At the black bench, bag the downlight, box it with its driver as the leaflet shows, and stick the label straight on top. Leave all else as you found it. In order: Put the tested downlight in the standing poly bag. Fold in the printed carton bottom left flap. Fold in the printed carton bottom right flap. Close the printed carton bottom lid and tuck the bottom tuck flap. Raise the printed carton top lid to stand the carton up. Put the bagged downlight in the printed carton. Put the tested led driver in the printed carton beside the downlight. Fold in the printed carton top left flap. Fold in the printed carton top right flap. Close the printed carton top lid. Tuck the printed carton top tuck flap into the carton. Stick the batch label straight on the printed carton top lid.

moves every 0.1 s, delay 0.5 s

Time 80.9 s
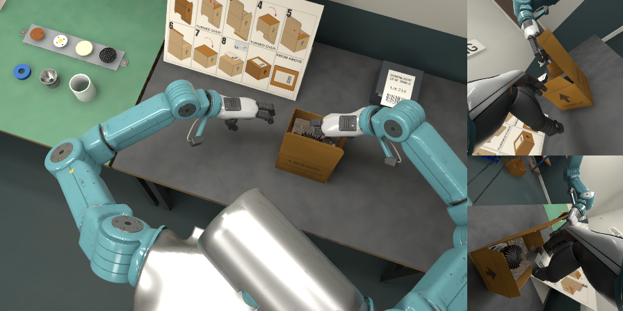C571 R552767357501594534400500503035t515521624i521570626m504571625e616728285 L508775365530595505406531486078t515500624i521407625m504407625e408746328

R500525500
R500516499
R500508500
R500504500
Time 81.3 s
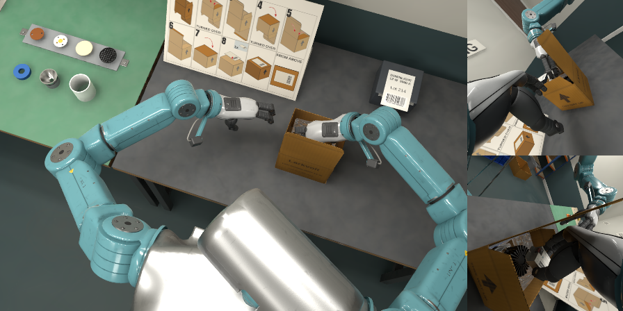C571 R549783359500594535400500500035t515521624i521570626m504571625e611736286 L508775365530595505406531486078t515500624i521407625m504407625e408746328

hold
hold
hold
R500500500499500500500t501512497i500492498m500495498 L507503504t500494500i500504500m500504500
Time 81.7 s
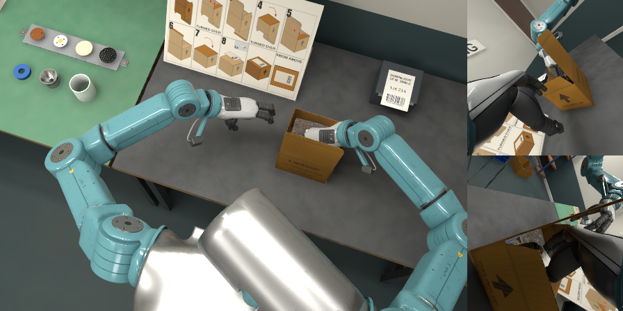C571 R549791358500594535400500500035t515521624i521570626m504571625e610740285 L508775365530595504406531486078t515500624i521407625m504407625e408746328

Rt500503500i500498500m500499500 L514507507t500493500i500510500m500509500
Rt500499500i500501500m500501500 L517508509t500493500i500511500m500511500
Rt500499500i500502500m500502500 L516508509t500494500i500505500m500505500
Rt500499500i500502500m500503500 L516508509500499500500t500494500i500503500m500504500
R500497500t500498500i500503500m500503500 L515507508t500496500i500502500m500501499
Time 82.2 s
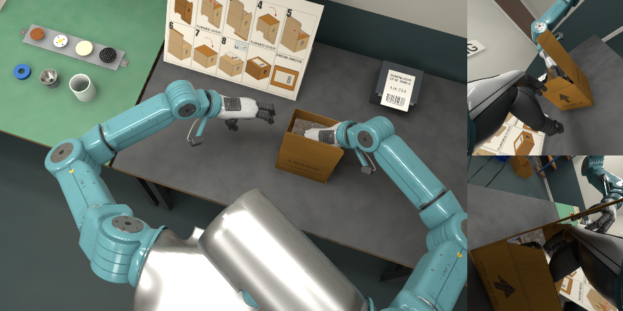C571 R549792358500594534400500500035t515521624i521570626m504571625e610740285 L509775365530595505406531486077t515499624i521407625m504407625e409747328

R500481500t500494500i500507500m500507500 L510504505t500491500i500507500m500504499
R501464500t500492500i500509500m500508500 Lt500499500i500501500m500501500
R503458498500502501500t500495500
R507461497499505503500
